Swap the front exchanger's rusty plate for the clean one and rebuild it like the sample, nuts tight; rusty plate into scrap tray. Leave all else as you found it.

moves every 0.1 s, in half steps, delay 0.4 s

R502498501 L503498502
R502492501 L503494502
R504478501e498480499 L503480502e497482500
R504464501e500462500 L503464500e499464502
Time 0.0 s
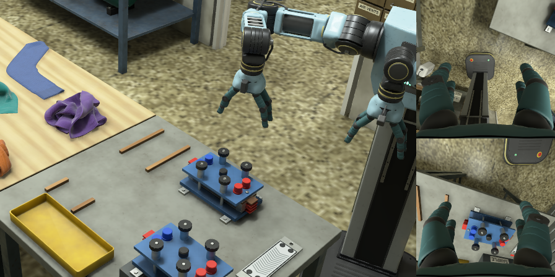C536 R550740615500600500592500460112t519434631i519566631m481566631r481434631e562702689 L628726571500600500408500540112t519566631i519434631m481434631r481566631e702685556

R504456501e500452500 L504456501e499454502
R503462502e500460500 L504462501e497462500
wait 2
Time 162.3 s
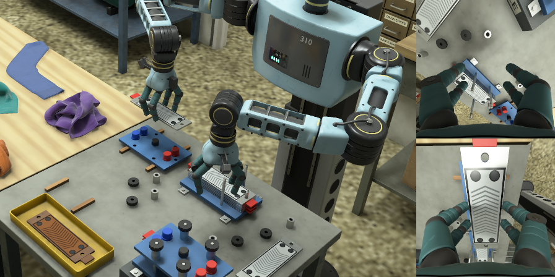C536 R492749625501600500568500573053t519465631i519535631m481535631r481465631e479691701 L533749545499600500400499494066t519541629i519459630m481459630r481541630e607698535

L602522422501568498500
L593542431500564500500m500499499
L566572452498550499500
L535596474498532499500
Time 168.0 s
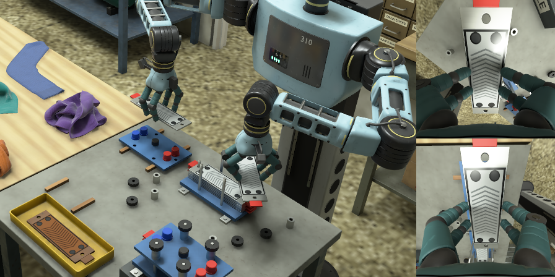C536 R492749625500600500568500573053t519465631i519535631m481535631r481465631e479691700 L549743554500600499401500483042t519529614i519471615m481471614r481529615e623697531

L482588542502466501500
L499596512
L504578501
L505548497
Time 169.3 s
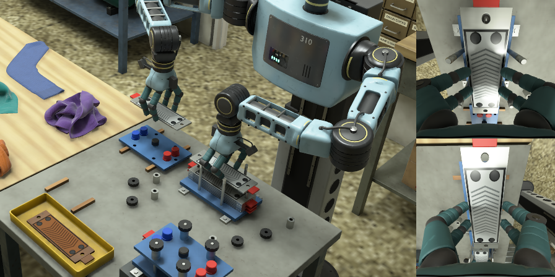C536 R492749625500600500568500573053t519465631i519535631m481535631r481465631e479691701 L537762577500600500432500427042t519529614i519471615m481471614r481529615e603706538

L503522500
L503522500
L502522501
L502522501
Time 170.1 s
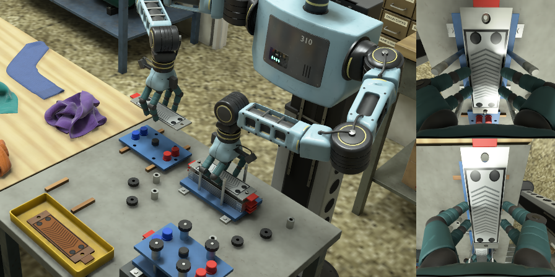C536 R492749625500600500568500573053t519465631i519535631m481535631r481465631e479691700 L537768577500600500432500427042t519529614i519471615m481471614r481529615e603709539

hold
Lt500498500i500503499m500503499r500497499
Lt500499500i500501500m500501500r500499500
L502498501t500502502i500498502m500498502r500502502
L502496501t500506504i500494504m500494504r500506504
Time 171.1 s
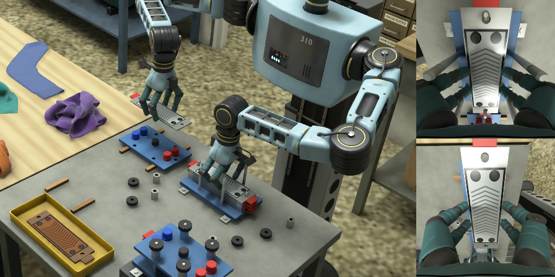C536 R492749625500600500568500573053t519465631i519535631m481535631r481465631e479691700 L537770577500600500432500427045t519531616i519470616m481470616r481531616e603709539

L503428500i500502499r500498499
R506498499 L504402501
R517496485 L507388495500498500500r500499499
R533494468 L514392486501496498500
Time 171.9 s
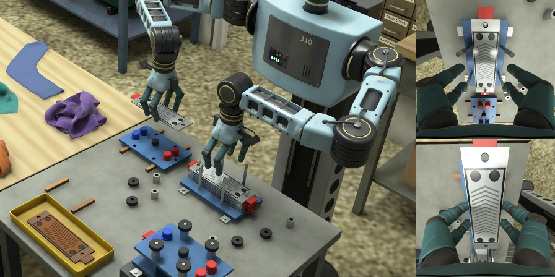C536 R494749624500600500568500573053t519465631i519535631m481535631r481465631e479691700 L537751577499600500432499427069t519542628i519458628m481458627r481542628e603703537

R597484403e510492361 L576508394498474499500
R594484403 L573508397498476499500
R594486403 L571508400498476499500
R594486403 L567508405498476499500
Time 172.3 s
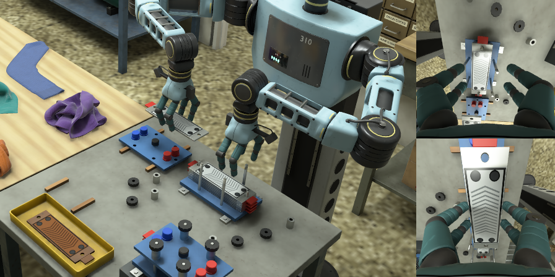C536 R506747610500600500568500573053t519465631i519535631m481535631r481465631e476691683 L546745564499600500441500420068t519542628i519458628m481458627r481542627e613699533

R595490402 L557506420498480499500
R589502407 L543504442498486499500
R563540435 L525502469
R534580466
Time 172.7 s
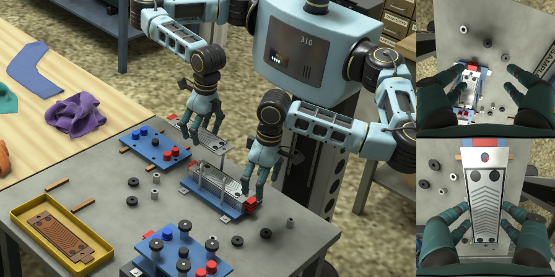C536 R522744593500600501568500573053t519465631i519535631m481535631r481465631e479690659 L558746545499600500453500412068t519542628i519458628m481458627r481542627e632698531

R510590490
R499576502
R496546505
hold
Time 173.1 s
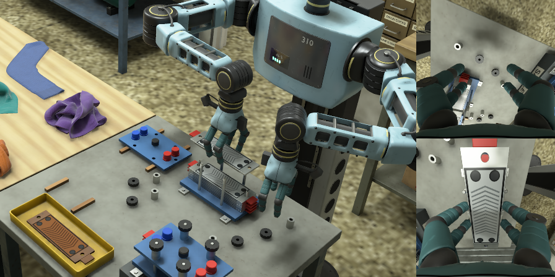C536 R537748578500600501568499573053t519465631i519535631m481535631r481465631e489691639 L566747535500600500460500408068t519542628i519458628m481458627r481542627e641698531

hold
hold
hold
hold
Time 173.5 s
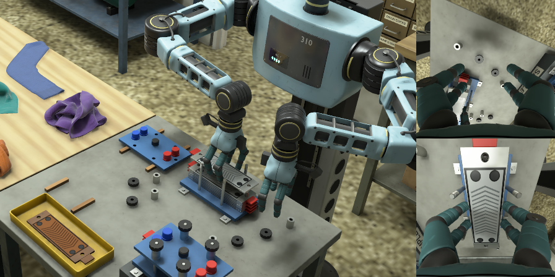C536 R537760577500600500568500573053t519465631i519535631m481535631r481465631e491697637 L565747535500600499460499408068t519542628i519458628m481458627r481542627e642698531

hold
R499498504
R496498505 L499500504
hold
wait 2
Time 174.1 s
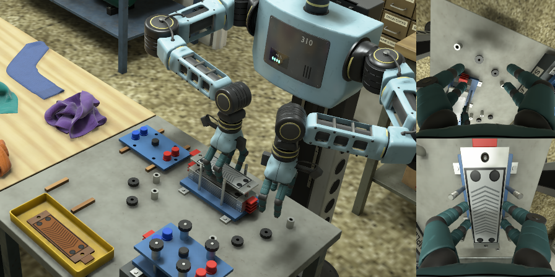C536 R537760577500600500568500573053t519465631i519535631m481535631r481465631e491697638 L565747535500600499460500408068t519542628i519458628m481458627r481542627e642698531

L500498503
Lt500501501i500499501m500498501r500502501
Lt500508503i500492503m500492503r500508503
Lt500515504i500484504m500484504r500516504
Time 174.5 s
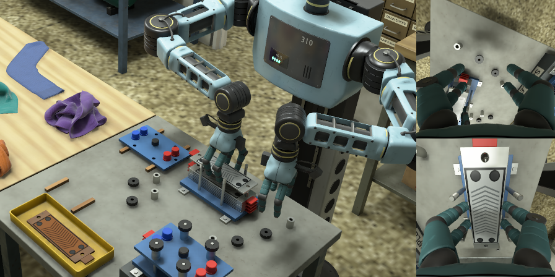C536 R537760577500600500568500573053t519465631i519535631m481535631r481465631e490697638 L565748535500600499460500408069t519542628i519458628m481458627r481542627e641698531

Lt500520503i500479503m500480503r500520503
Lt500516501i500483501m500483501r500517501
hold
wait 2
R499500504 Lt500499500i500501500m500501500r500499500
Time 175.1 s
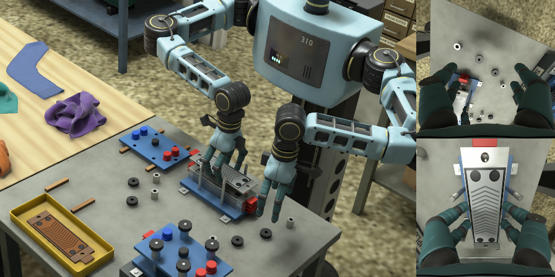C536 R537760577500600500568500573053t519465631i519535631m481535631r481465631e490697638 L565747535500600499460499408103t519560632i519441632m481441631r481559631e641698531

R501508506 Lt500488500i500512500m500513500r500487500
R501516506502500501500
R502522504 Lt500490499i500511499m500512500r500488500
R500524503 Lt500490499i500510499m500511499r500489499
R500526503 Lt500489500i500511500m500512500r500488500
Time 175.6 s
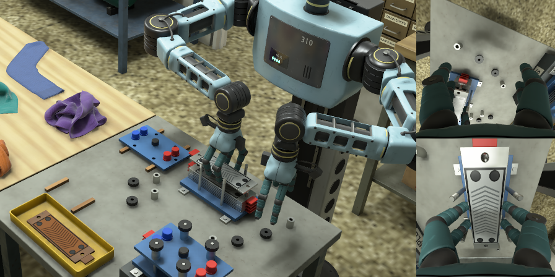C536 R537760577500600500568500573053t519465631i519535631m481535631r481465631e490697638 L565747535500600499460500408112t519566631i519434631m481434631r481566631e641698531

R500524503 Lt500488500i500512500m500512500r500488500
R500518503 Lt500488500i500512500m500513500r500487500
Lt500489500i500512500m500512500r500488500
Lt500488500i500512500m500512500r500488500
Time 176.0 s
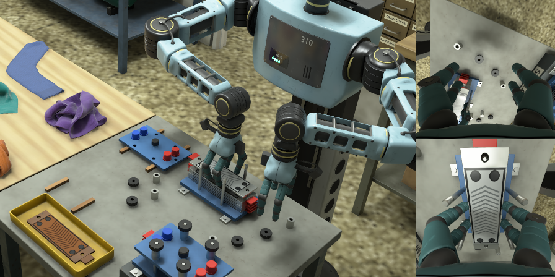C536 R537764578500600501568500573053t519465631i519535631m481535631r481465631e491699638 L565747535500600499460499408085t519550631i519449631m481450631r481550631e641698531

Lt500488500i500512500m500512500r500488500
Lt500489500i500512500m500511500r500489500
Lt500495500i500505500m500505500r500495500
Lt500496500i500505500m500505500r500495500
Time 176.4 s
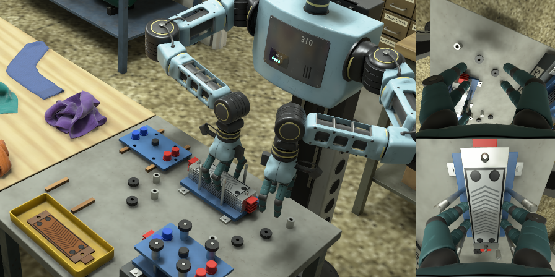C536 R537767577500600501568500573053t519465631i519535631m481535631r481465631e491701638 L565747535500600499460499408057t519536631i519462631m481464631r481536631e641698531

Rt500507500i500487498m500488498r500513498 Lt500497499i500504499m500503499r500497499
Rt500503500i500494499m500494499r500506499 L488498503t500499500i500502500m500501500r500499500
R500496503t500499500i500501500m500501500r500499500 L469498501i500502500m500501500r500499500
Rt500498500i500503500m500503500r500497500 L440498499
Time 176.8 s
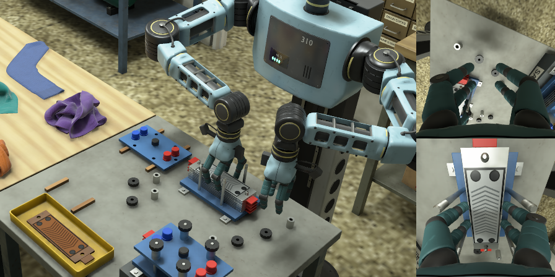C536 R537767578500600500568500573053t519465631i519535631m481535631r481465631e491701638 L565747535500600499460499408035t519525631i519473631m481474631r481526631e641698531

R498494503t500496500i500505500m500505500r500496500 L412498495t500499500i500502500m500502500r500498500e411500496
R498482503t500493500i500507500m500506500r500493500 L391502493t500497499i500504499m500504499r500496499e392498502
R499462504t500495500i500505500r500495500 L381506493t500499500i500501500m500501500r500499500
R500430503 L383522494499498502500i500501500
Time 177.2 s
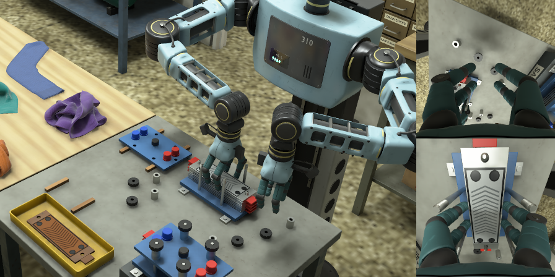C536 R537767578500600500568500573055t519465631i519535631m481535631r481465631e491701638 L563747535500600500460500408031t519523631i519475631m481476631r481524631e639698531

R500400503t500503500i500498500m500497500r500503500 L390540495
R488394516500496500500t500512500i500488500m500488500r500512500 L408564497
R469408536500488500500t500512500r500512500 L433586498
R445442564500480500500t500512500i500488500m500488500r500512500 L459586501
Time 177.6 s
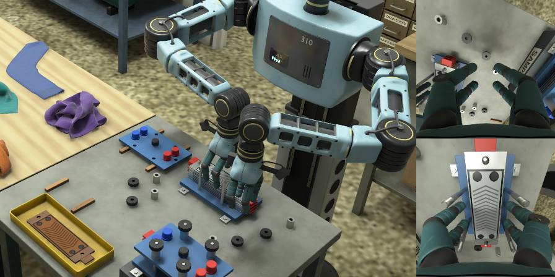C536 R537763578500600500568500573067t519458631i519542631m481541631r481459631e491699638 L543748533501600500460501408028t519522631i519478631m481478631r481521631e622698531

R424472583500474500500t500507500i500492500 L479572501
R410494595500470500500t500504499i500494499m500494499r500506499 L492546501
R405504601503468500500t500505500i500495500m500495500r500505500 L499522502
R407510602503468500500t500502500i500497500m500498500r500502500e464498630
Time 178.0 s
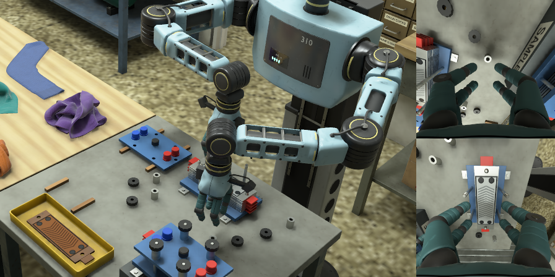C536 R533746581500600500565500576048t519469631i519533631m481532631r481468631e488692640 L528760532501600500461501408028t519522631i519478631m481478631r481522631e605702536

R407512602503468500500t500504500i500493499m500493499r500506499
R408522601502468501500t500500501i500499500m500499500r500501500
R411536598502468501500t500504499i500495499m500494499r500505499
R422562586502468501500t500500501i500501501m500501501r500500501
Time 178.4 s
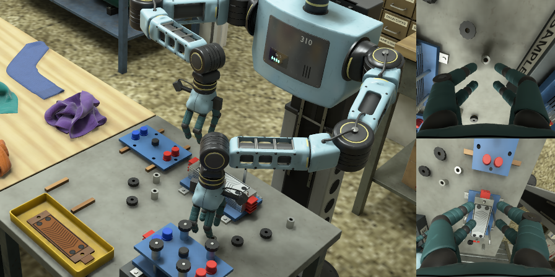C536 R518744597500600499551501586034t519475631i519526631m481525631r481475631e479691659 L526768532500600500461500408028t519522631i519478631m481478631r481522631e602706538

R437586570502468501500t500499500
R459590549502472501500t500499501
R478578528502478501500t500499500i500501500m500501500
R493550512
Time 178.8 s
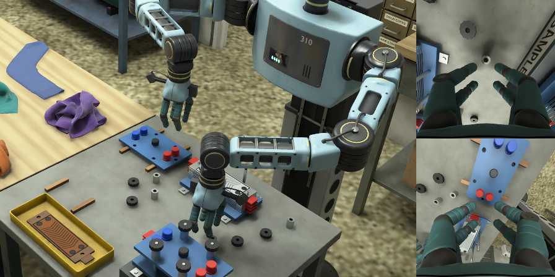C536 R502749614500600499533501594028t519478631i519522631m481521630r481478630e476691683 L526768532500600500461500408028t519522631i519478631m481478631r481522631e603706538

R499524504500494503500
R503508502
hold
hold
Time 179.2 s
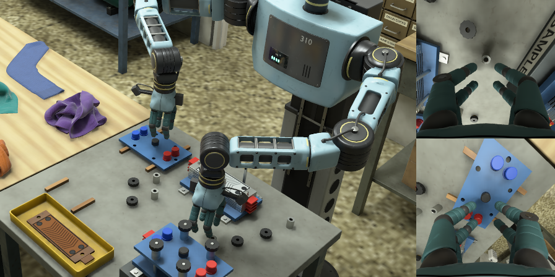C536 R494764622500600500518500598030t519477631i519523631m481523631r481477631e478696695 L526768532500600500461500408028t519522631i519478631m481478631r481522631e603706538

hold
R503498500
L503500500
R505498497 L504500498
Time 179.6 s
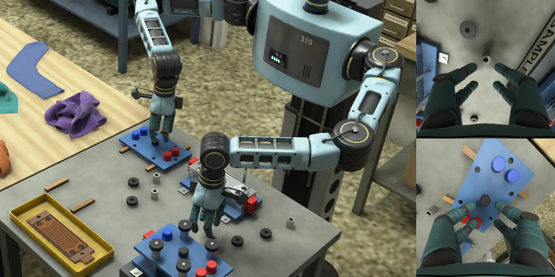C536 R494766622500600500516500599031t519476631i519523631m481523631r481477631e478697695 L526768532500600500461500408028t519522631i519478631m481478631r481522631e603706538

hold
hold
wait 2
R503514502
R503532502500500497500
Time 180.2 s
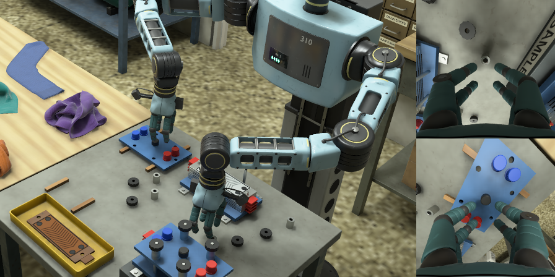C536 R494766622499600500516500599031t519476631i519523631m481523631r481477631e478697695 L526768532500600500461500408028t519522631i519478631m481478631r481522631e603706538

R503540502
R502538501
R502524501
L504498501
hold
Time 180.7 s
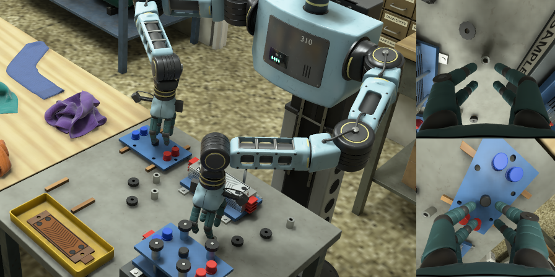C536 R495768622500600500516500599031t519476631i519523631m481523631r481477631e478697695 L526768532500600500461500408028t519522631i519478631m481478631r481522631e603706538

R503500500t500507500i500494500m500494500r500506500
Rt500506499i500494499m500494499r500506499
Rt500516494i500476491m500476491r500524491
Rt500505500i500495500m500495500r500505500
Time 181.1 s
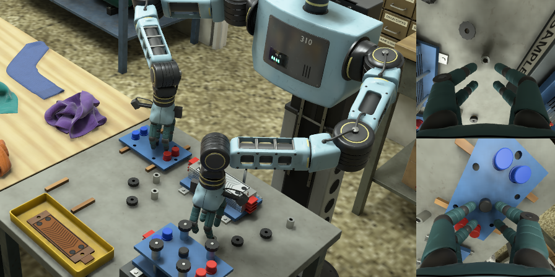C536 R495773622501600500516500599031t519476631i519523631m481523631r481477631e478699694 L526768532500600500461500408028t519522631i519478631m481478631r481522631e603706538

R502498501t500498501i500502501m500498501r500502501
Rm500503504r500497504
Rt500513494i500478490m500484492r500517492
Rt500529485i500459474m500463475r500537474
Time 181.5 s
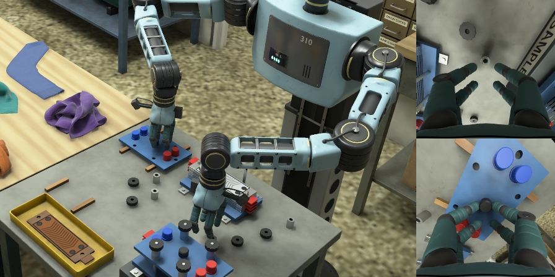C536 R495774622501600500516500599017t519484630i519517630m481511628r481490628e478699694 L527768532500600500461500408028t519522631i519478631m481478631r481522631e603706538

Rt500536476i500451459m500457460r500543459
Rt500534477m500462464r500538463
Rt500534478
hold
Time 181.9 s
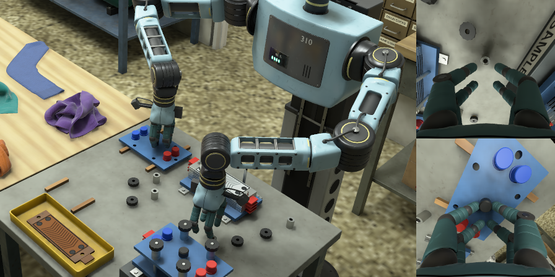C536 R495773622501600500516500599016t519484630i519516630m481506628r481494628e478699694 L527768532500600500461500408028t519522631i519478631m481478631r481522631e603706538

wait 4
R500496503
hold
hold
R503488502
R503476502
R502460501
R503440500e498476506
R508416496e497470500
R512388491e497466495
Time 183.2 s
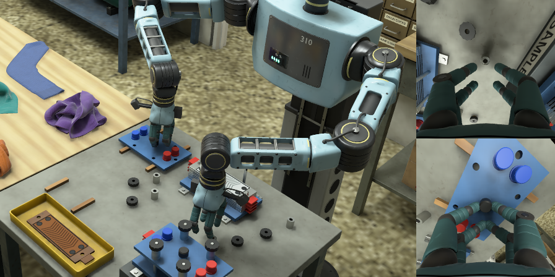C536 R495773622501600500516500599014t519485630i519515630m481505627r481496628e478699694 L527768532500600500461500408028t519522631i519478631m481478631r481522631e603706538

R527376478e493468477
R542382462e488468450
R564406441500500503500e486474415
R581432423e490478390
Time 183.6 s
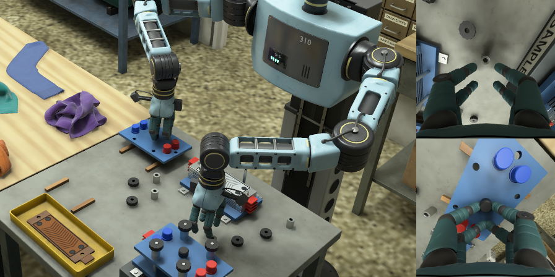C536 R494766622502600500516500599014t519485629i519516630m481505627r481496628e478696696 L526768532500600499461500408028t519522631i519478631m481478631r481522631e603706538

R592458415e497488371
R598478411e508492367
R599492413e519498365
R599498413e530500368
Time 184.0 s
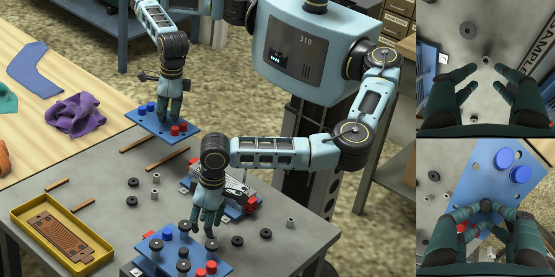C536 R500747616501600500517500599014t519485629i519516630m481505627r481496628e476691689 L526768532500600499461500408028t519522631i519478631m481478631r481522631e603706538

R598500411e543500374
R596500413t500533479i500452458e550500379
R590498418e557498392
R582496427e555498408
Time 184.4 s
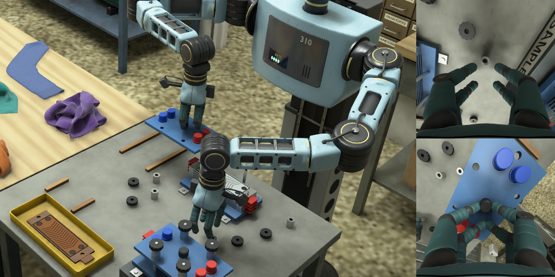C536 R516743601501600500516500599014t519485629i519516630m481505627r481496628e477690666 L526768532500600500461500408028t519522631i519478631m481478631r481522631e603706538

R563494445e548498433
R545492462e534500453
R523492480e520500475
Re509498489
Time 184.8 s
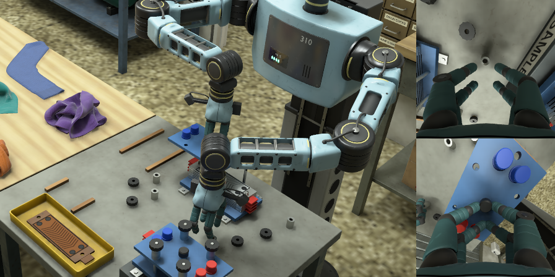C536 R532745585501600501516499599014t519485630i519515630m481505627r481496628e485690645 L527768532500600500461500408028t519522631i519478631m481478631r481522631e603706538

hold
hold
hold
hold
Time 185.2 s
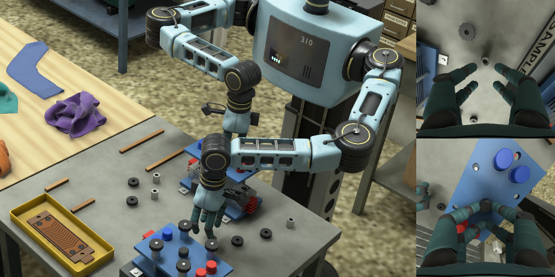C536 R542745577501600500517499599014t519485630i519515630m481505627r481496628e492690635 L527768532500600500461500408028t519522631i519478631m481478631r481522631e603706538

hold
R502492504500500503500
R501492506
hold
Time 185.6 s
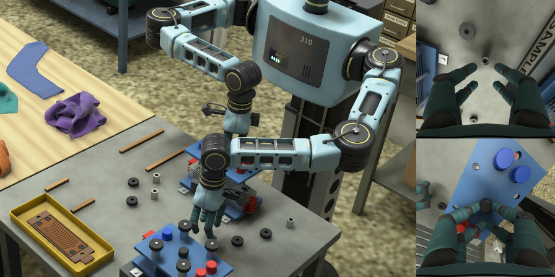C536 R542745577501600500517500599014t519485630i519515630m481505627r481496628e492690635 L527768532500600500461500408028t519522631i519478631m481478631r481522631e603706538

hold
hold
R502500501500498503500
R502508501
R503516502
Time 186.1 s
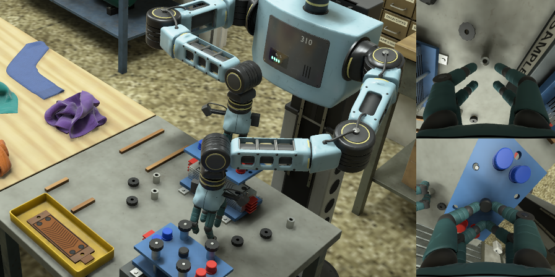C536 R542745577501600500517500599014t519485630i519515630m481505627r481496628e492690635 L527768532500600500461500408028t519522631i519478631m481478631r481522631e603706538

R502518504
R502526504
R500534503
R500540503
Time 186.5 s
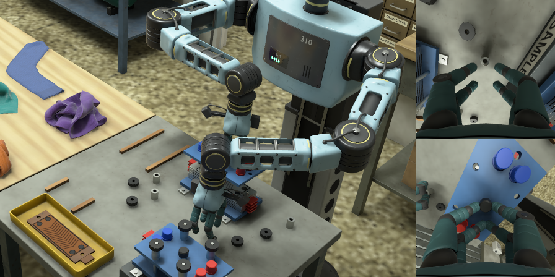C536 R542747577500600500516500599014t519485630i519515630m481505627r481496628e492691635 L527768532500600500461500408028t519522631i519478631m481478631r481522631e603706538

R500540503
R502534504
R502526504
R502512504
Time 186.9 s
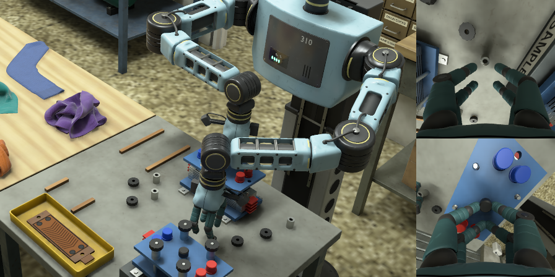C536 R542753577500600500516500599014t519485630i519515630m481505627r481496628e492693635 L527768532500600500461500408028t519522631i519478631m481478631r481522631e603706538

hold
hold
R500500503499500502500t500526486i500460471m500469475r500531475 L502510504
R500498503t500509496i500484493m500488493r500512493 L501524506
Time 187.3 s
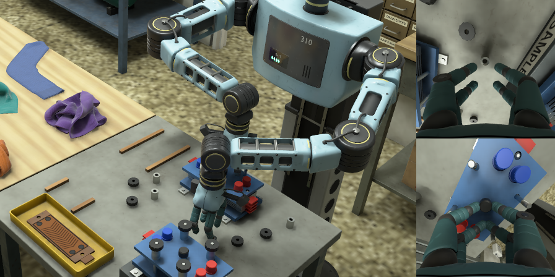C536 R542761577500600500516500599014t519485630i519515630m481505627r481496628e493697635 L527768532500600500461500408028t519522631i519478631m481478631r481522631e603706538

R500496503t500499500i500501500m500501500r500499500 L501538506
R500492503t500497500i500503500m500503500r500497500 L500542503500502500500
R500478503t500496500i500505500m500505500r500495500 L502538501
R500460503 L502528501t500495500i500505500m500504500r500495500
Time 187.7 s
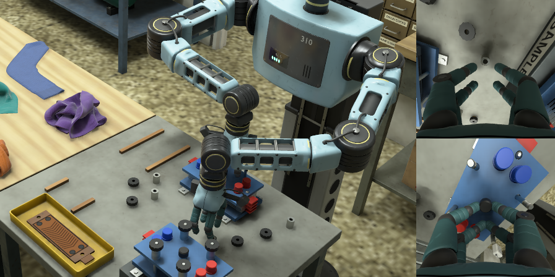C536 R542761577500600500516500599015t519485630i519516630m481505627r481495628e493697635 L527769532500600500461500408028t519522631i519478631m481478631r481522631e603706538

R500432503m500504500r500496500 L503516502
R495414503m500509502r500491502 Lt500495500m500505500
R461426510500504500500t500499501m500510503r500490503 Lt500495500i500505500m500504500r500495500
R422456518500510500500r500491502 Lt500496500i500504500m500504500r500496500
